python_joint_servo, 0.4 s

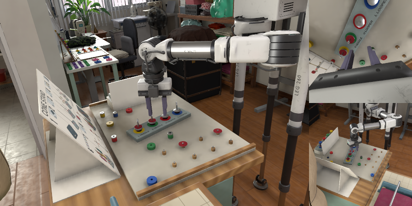R joints -57 101 86 114 78 88 71, 685 -11 95, 0 0 -100, -79 62 0, 41. Torso joints 627. Base. Camera 1040 666 501, -41 -80 -44, -86 50 -10
arm.servo_j([-0.991, 1.767, 1.510, 1.992, 1.366, 1.543, 1.232])
arm.gripper.move(0.041)
torso.move(0.627)
base.move(0.000, 0.000, 0.000)

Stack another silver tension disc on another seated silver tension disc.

arm.servo_j([-1.195, 1.722, 1.546, 2.012, 1.423, 1.525, 1.413])
